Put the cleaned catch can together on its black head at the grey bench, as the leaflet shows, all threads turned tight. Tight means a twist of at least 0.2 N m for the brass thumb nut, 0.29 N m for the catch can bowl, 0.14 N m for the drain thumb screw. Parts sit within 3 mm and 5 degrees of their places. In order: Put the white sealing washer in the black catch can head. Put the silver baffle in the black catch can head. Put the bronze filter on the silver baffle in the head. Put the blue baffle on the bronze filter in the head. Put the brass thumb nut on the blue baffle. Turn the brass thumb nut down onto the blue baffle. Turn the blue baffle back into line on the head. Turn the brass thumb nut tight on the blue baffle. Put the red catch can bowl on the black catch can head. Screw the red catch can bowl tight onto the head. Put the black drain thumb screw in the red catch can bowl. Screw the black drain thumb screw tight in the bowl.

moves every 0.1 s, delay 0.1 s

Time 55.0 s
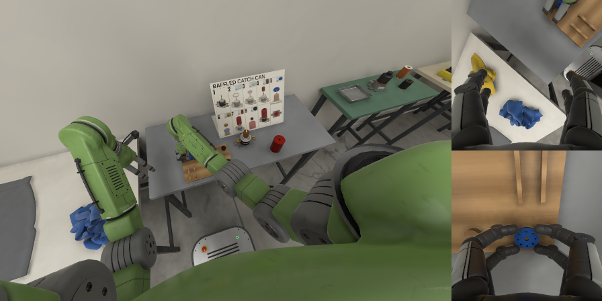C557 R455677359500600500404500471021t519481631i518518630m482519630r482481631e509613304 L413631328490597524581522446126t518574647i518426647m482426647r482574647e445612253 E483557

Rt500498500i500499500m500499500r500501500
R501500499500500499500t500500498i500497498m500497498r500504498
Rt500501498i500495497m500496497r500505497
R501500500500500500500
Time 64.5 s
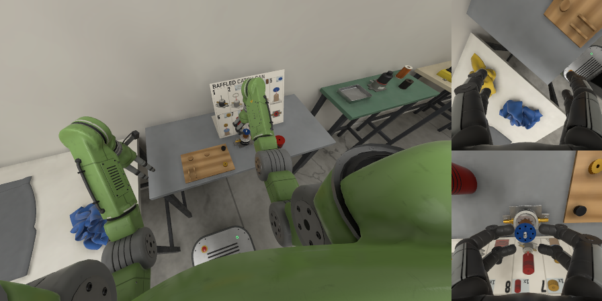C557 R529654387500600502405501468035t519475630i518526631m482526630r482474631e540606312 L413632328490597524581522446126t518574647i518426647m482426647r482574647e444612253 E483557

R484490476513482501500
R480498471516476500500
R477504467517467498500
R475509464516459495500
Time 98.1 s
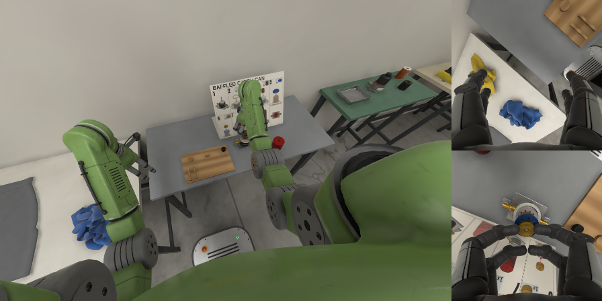C557 R527660392500600500422500438019t518483631i518518630m482509628r482492628e538615317 L413634327490597524581522446126t518574647i518426647m482426647r482574647e445614252 E483557

R509500500500561501500t500503499
R509500498500561501500m500502501r500498501
R509500496500561500500t500504498i500496498m500500501r500500501
R508500494500561500500t500505498i500495498m500498499r500502499
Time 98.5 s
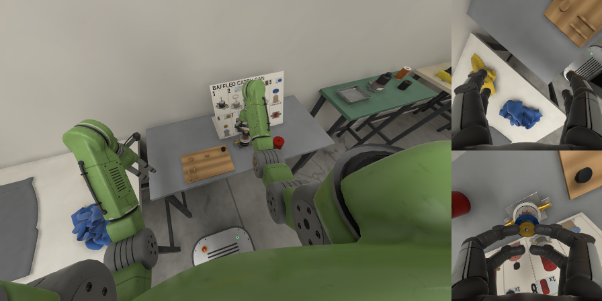C557 R531660392500600500402500522019t518483631i518519630m482512629r482489629e540617318 L413634327490597524581522446126t518574647i518426647m482426647r482574647e444614252 E483557

R507499493500561500500i500494498
R506499491500561500500
R504500490500562500500
R502500490500560500500
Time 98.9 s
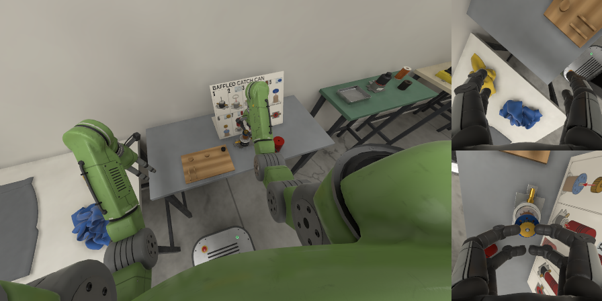C557 R534660390500600500456500590019t518484631i518519630m482510628r482491628e541621317 L413634328490597524581522446126t518574647i518426647m482426647r482574647e444614252 E483557

R500499491500554500500
R499499492500546500500t500503499i500496499
R499500495500528500500t500501500i500498500
Rt500499500i500501500m500501500r500499500
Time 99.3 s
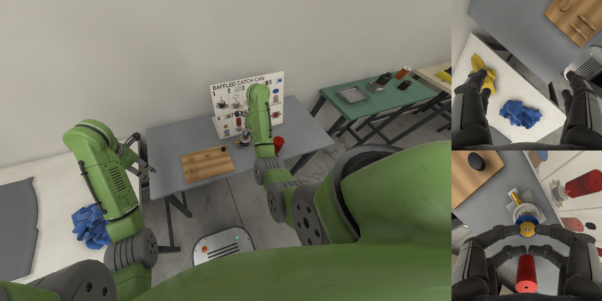C557 R534660387500600500528500596019t518484631i518519630m482510628r482491628e541624314 L413634328490597524581522446126t518574647i518426647m482426647r482574647e444614253 E483557

Rt500499500m500502500r500498500
R501500499499500500500t500498500i500502500m500503500r500497500
Rt500497500i500503500m500503500r500497500
Rt500494501i500506500m500508501r500492501
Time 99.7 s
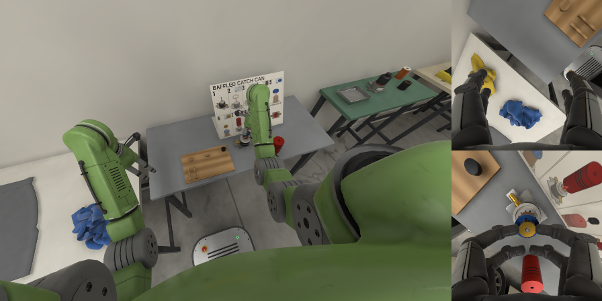C557 R534661387500600500532501595023t518482631i518521630m482512628r482489628e541624314 L413634328490597524581522446126t518574647i518426647m482426647r482574647e444614253 E483557

Rt500495500i500505500m500509502r500490502
Rt500497499i500502500m500508502r500491502
Ri500498500
Rm500503501r500497501
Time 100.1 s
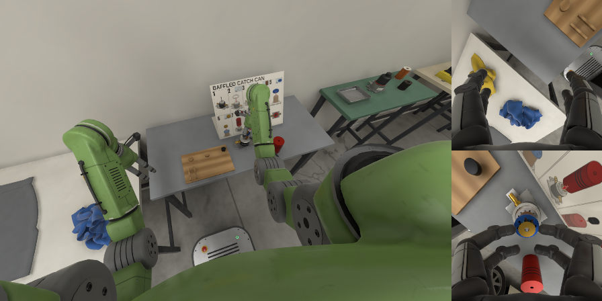C557 R534661387500600500532501595032t518477631i518525630m482520630r482480630e542624314 L413634328490597524581522446126t518574647i518426647m482426647r482574647e444614252 E483557

hold
R500499500500497500500t500501500
R500499502501482500500r500499500
R500498504501465500500
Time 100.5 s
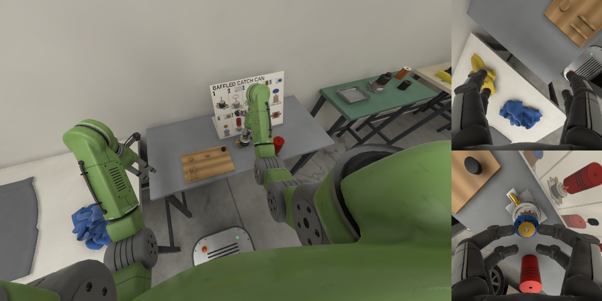C557 R534661387500600500527501596030t518477630i518523630m482522630r482478630e542624315 L413634328490597524581522446126t518574647i518426647m482426647r482574647e444614252 E483557

R500498506500452500500
R499499507500445500500
R497499507500442500500
R495499506501442500500
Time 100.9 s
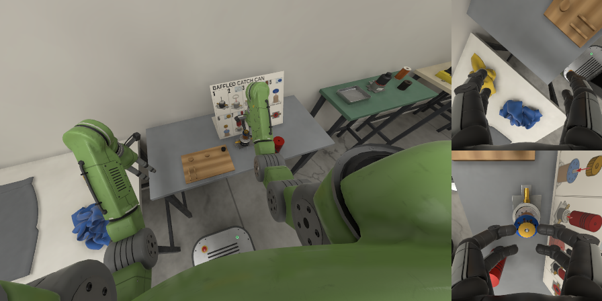C557 R534661390500600499457500590029t518478630i518523630m482522630r482478630e541621317 L413634328490597524581522446126t518574647i518426647m482426647r482574647e444614252 E483557

R494499505501442500500
R493499503500442500500
R492498501500442500500
R491499500501442500500
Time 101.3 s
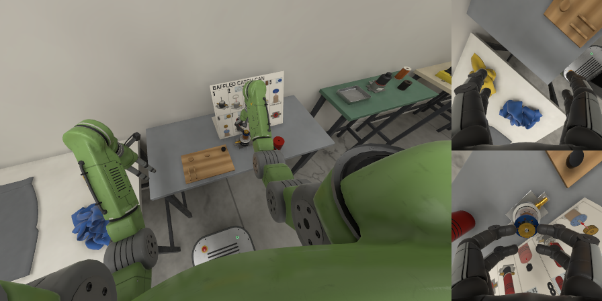C557 R531660392500600500404500526029t518478630i518523630m482522630r482478630e540618318 L413634328490597524581522446126t518574647i518426647m482426647r482574647e444614252 E483557

R491500498500442500500
R492499496500442500500
R493499494500442500500
R494499493501442500500
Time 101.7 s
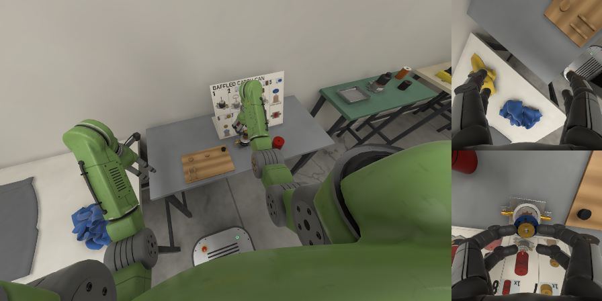C557 R527660392500600500417500444029t518478630i518523630m482522630r482478630e539616318 L413634328490597524581522446126t518574647i518426647m482426647r482574647e445614252 E483557

R495499491500442500500
R496499490500442500500
R499499490500441500500
R501500490500441500500
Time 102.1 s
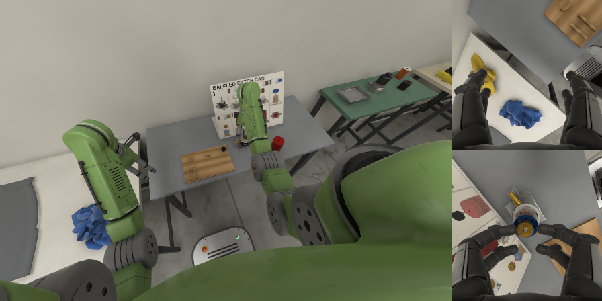C557 R525660388500600500488500401029t518478630i518523630m482522630r482478630e538615315 L413634328490597524581522446126t518574647i518426647m482426647r482574647e445614252 E483557

R502499491500442500500
R504499491500442500500
R506499492500442500500
R507500493500442500500
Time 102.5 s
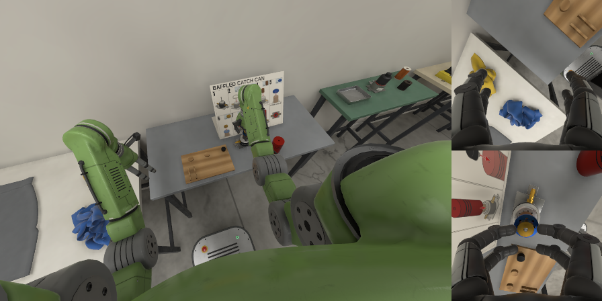C557 R527660385500600500568500426029t518478630i518523630m482522630r482478630e539613311 L413634328490597524581522446126t518574647i518426647m482426647r482574647e444614253 E483557

R508499495500442500500
R509499497500442500500t500503500i500497500m500497500r500503500
R508499499500447500500t500505500i500495500m500495500r500505500
R507500499500456500500
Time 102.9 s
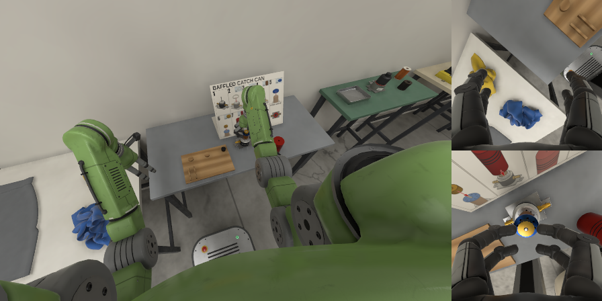C557 R530660384500600500600500502027t518479630i518522630m482521630r482479630e540610308 L413634328490597524581522446126t518574647i518426647m482426647r482574647e444614253 E483557

R504499500500474500500t500498500i500495500m500495500r500505500
Rt500498500i500499500m500499500r500501500
R500499499500499500500t500502499i500495498m500496498r500504498
Rt500506497i500491495m500493496r500507496
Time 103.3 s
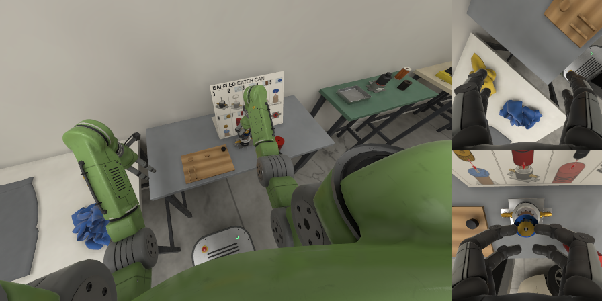C557 R531660384500600500594500533023t518479630i518519631m482517630r482483630e541608308 L413634328490597524581522446126t518574647i518426647m482426647r482574647e444614253 E483557

Rt500508496i500488493m500490494r500510494
R499499498500503500500t500506497i500490494m500493496r500507496
R497499498500518500500i500490495m500495498r500505498
R494499498500534500500t500506497i500489494
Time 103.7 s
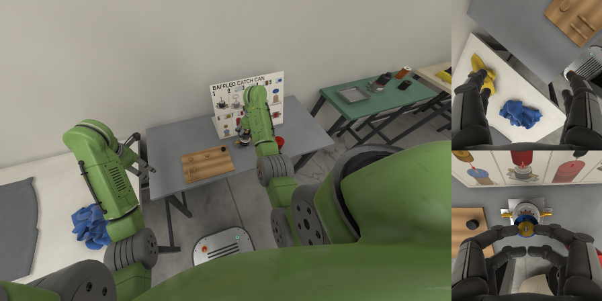C557 R531660384500600500596500529019t518482629i518517630m482508625r482492625e541609308 L413634328490597524581522446126t518574647i518426647m482426647r482574647e444614252 E483557

R493499499500546500500t500508496i500486493m500496499r500504499
R492499500500551500500t500510495i500483491m500494497r500506497
R492499502500554500500t500512493i500480488m500492495r500508495
R493499503500554500500t500513492i500478486m500490493r500510493
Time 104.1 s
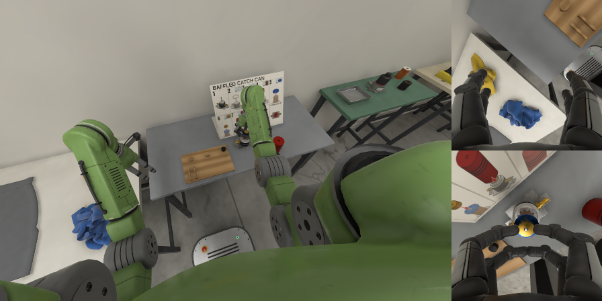C557 R528660384500600500593500462019t518482630i518517630m482507625r482493625e540611309 L413634328490597524581522446126t518574647i518426647m482426647r482574647e444614253 E483557

R494499504500554499500t500515490i500476483m500487491r500513491
R495499505500554500500t500516489i500475482m500486490r500514490
R497499506500554500500t500521489i500470481m500482489r500518489
R499499507500554500500
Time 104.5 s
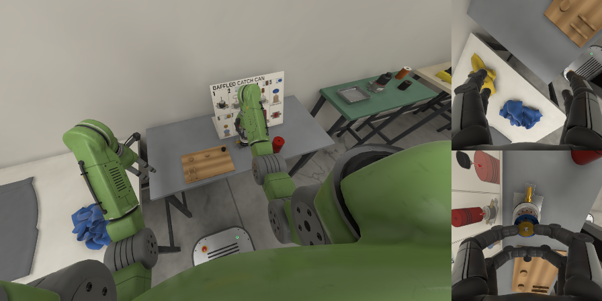C557 R525660386500600500538500407019t518482629i518517630m482507625r482493625e539614311 L413634328490597524581522446126t518574647i518426647m482426647r482574647e445614252 E483557

R500499507500554500500
R502500506500554500500t500520487i500470479m500482488
R504501506500554500500
R505501505500554500500
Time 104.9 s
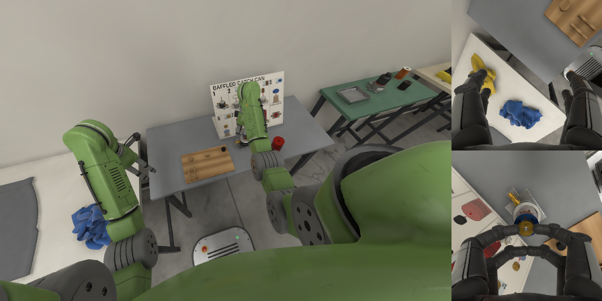C557 R526660390500600500460500408018t518483631i518517631m482506627r482494626e538615315 L413634328490597524581522446126t518574647i518426647m482426647r482574647e445614252 E483557

R507501504500554500500
R508501503500554500500
R508501501500550500500
R507501500500545500500
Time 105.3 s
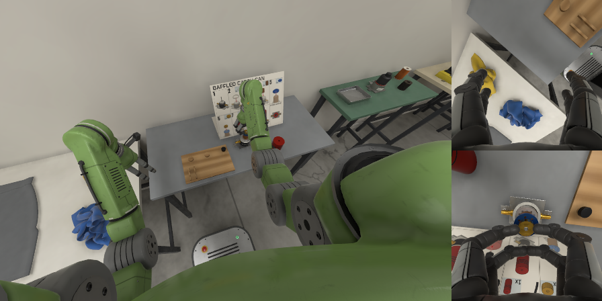C557 R528660393500600500407500463018t518483631i518517631m482505627r482494626e539616318 L413634328490597524581522446126t518574647i518426647m482426647r482574647e445614252 E483557

R507501499500538500500
R506501498500532500500
R505501497500529500500
R505501497500528500500
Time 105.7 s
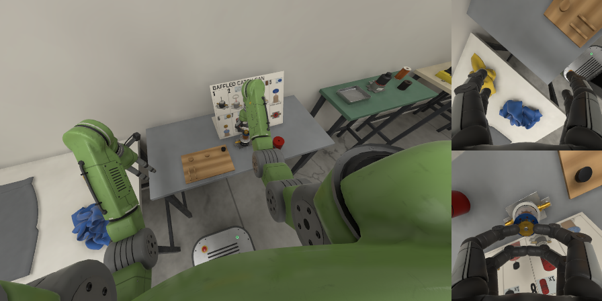C557 R531660393500600500401500516018t518483631i518517631m482505627r482494626e540617319 L413634328490597524581522446126t518574647i518426647m482426647r482574647e445614252 E483557

R505501496500528500500
R505501496500529500500
R504501495500529500500
R504501495500529500500
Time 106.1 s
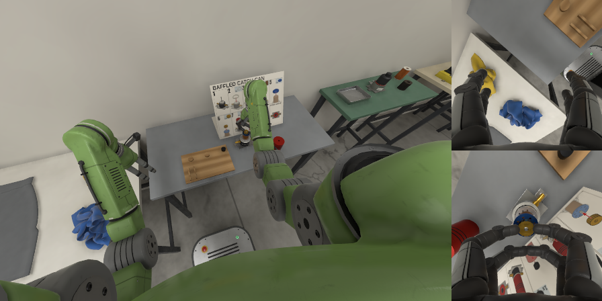C557 R532660392500600500416500555018t518483631i518517631m482505627r482494626e540619319 L413634328490597524581522446126t518574647i518426647m482426647r482574647e445614252 E483557

R504501494500529500500
R503501494500529500500
R503501494500529499500
R503501494500528499500
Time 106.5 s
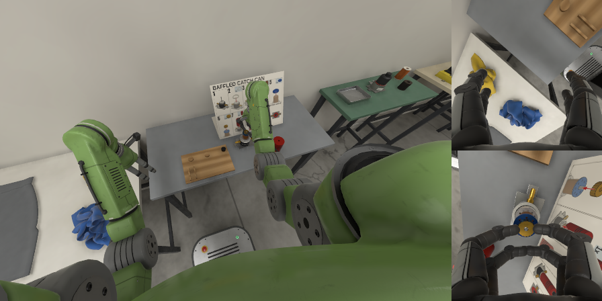C557 R534660391499600500446500584018t518483631i518517631m482505627r482494626e541620318 L413634328490597524581522446126t518574647i518426647m482426647r482574647e444614252 E483557

R502501495500522500500
R501501495500515500500
R500501496500511500500
R499501496500510500500
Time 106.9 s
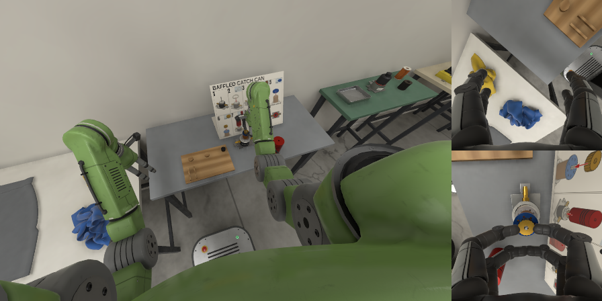C557 R535660390500600500471500596018t518483631i518517632m482505627r482494626e541622317 L413634328490597524581522446126t518574647i518426647m482426647r482574647e444614252 E483557

R499501496500510500500
R499501496500510499500
R499500496499510499500
R499500496499510499500
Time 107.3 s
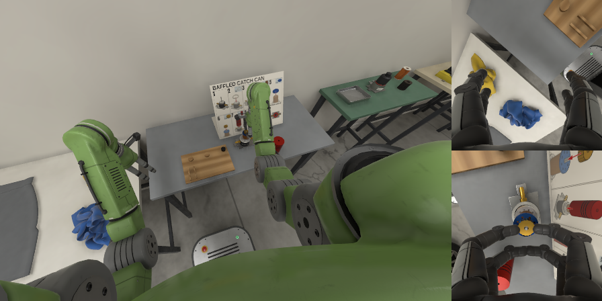C557 R535660389500600500485499599018t518483631i518517632m482505627r482494626e542622316 L413634328490597524581522446126t518574647i518426647m482426647r482574647e444614253 E483557

R499501496500510500500
R500500496500509500500
R500500497500509500500
R500500497499511500500
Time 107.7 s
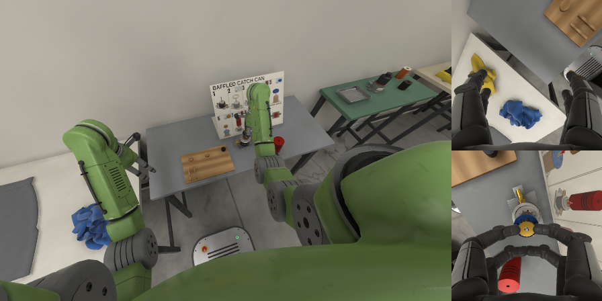C557 R534660388500600500499500600017t518484631i518517631m482505627r482494626e542623315 L413634328490597524581522446126t518574647i518426647m482426647r482574647e444614252 E483557

R500500495499517500500
R500500495500523499500
R501500495500517499500
hold
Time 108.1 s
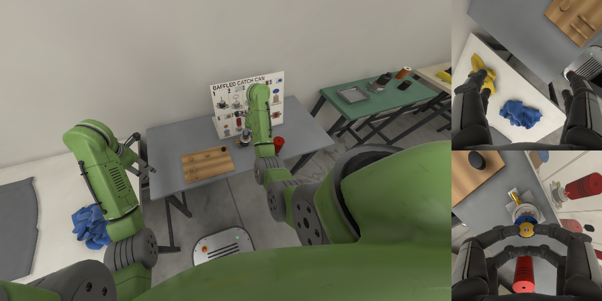C557 R534660387500600500524500597018t518484631i518517632m482505627r482494626e542624315 L413634328490597524581522446126t518574647i518426647m482426647r482574647e445614252 E483557

hold
Rt500517490i499473483m500485490r500515490
Rt500513497i499476490m500490498r500510499
Rt500492512i500499511m500513517r500487517
R502501498t500460518i500535518m500548523r500452523
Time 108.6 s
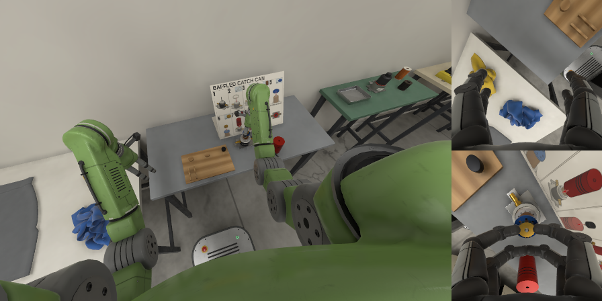C557 R534660387500600500526500597018t518484633i518517633m482506629r482495629e542624314 L413634328490597524581522446126t518574647i518426647m482426647r482574647e445614252 E483557

Rt500446513i500551514m500558518r500439517
Rt501450508m500551505r500447505
Rt501471498i500530498m500528497
Rt501490498i500515497m500517496r500485497
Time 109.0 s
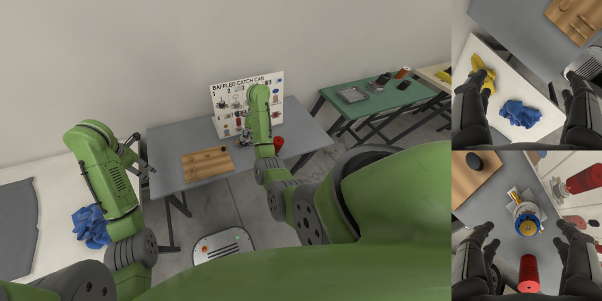C557 R534661387500600500527500596114t518433648i518563650m482562650r482436649e541624315 L413634328490597524581522446126t518574647i518426647m482426647r482574647e444614253 E483557

Rt500495499i500509498
Rr500496499
R500496497t500505500i500499499m500498499r500502499
R501490498501497500500t500513500i500491500m500491500r500508500
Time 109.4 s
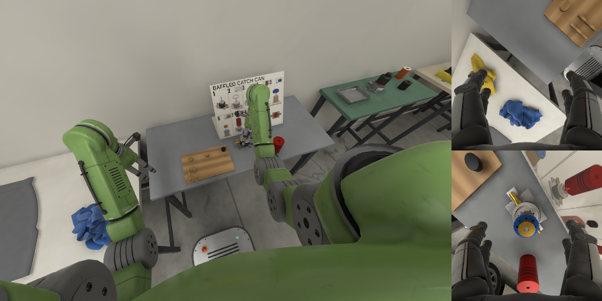C557 R534661387500600500526500596126t519426647i518574647m482574647r482426647e542624315 L413634328490597524581522446126t518574647i518426647m482426647r482574647e445614252 E483557

R503484499503492500500i500488500m500489500r500511500
R509482497507485500500t500510499i500490499m500489499r500511499
R515484495511480499500t500506499i500490499m500489499r500510499
R519486493515473497500t500505500i500490500m500489500r500510500
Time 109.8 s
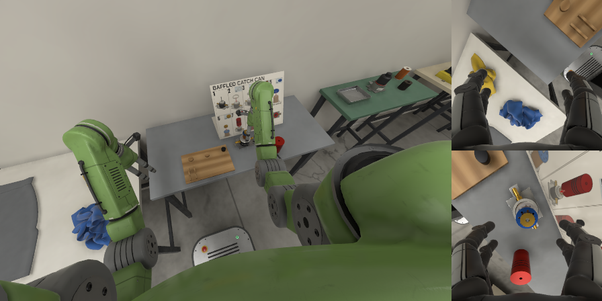C557 R537655386500600507511493599105t519440647i518561647m482561647r482439647e542624312 L413634328490597524581522446126t518574647i518426647m482426647r482574647e445614252 E483557

R521489493517467494500t500504500i500488500m500488500r500512500
R522492493515461490500t500505500i500488500m500487500r500513500
R522494494512456486500t500507500i500489500m500488500r500512500
R521496494508453483500t500508500i500495500m500495500r500505500
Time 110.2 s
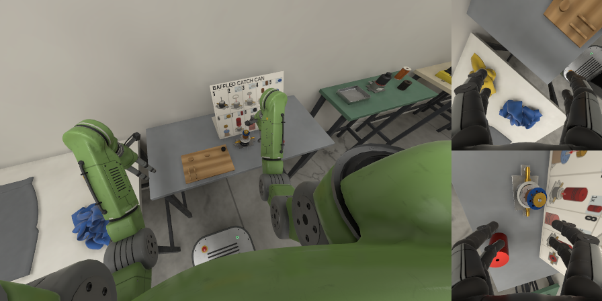C557 R546650385500596530459473587086t518446647i518548647m482547647r482453647e546631302 L413634328490597524581522446126t518574647i518426647m482426647r482574647e444614253 E483557

R521498494503453482500t500508500i500495500m500496500r500505500
R521498493499453481500t500508500i500496500
R521498493496453481500t500501500i500493500m500493500r500507500
R522500493492452483500t500511499i500477496m500477496r500523496
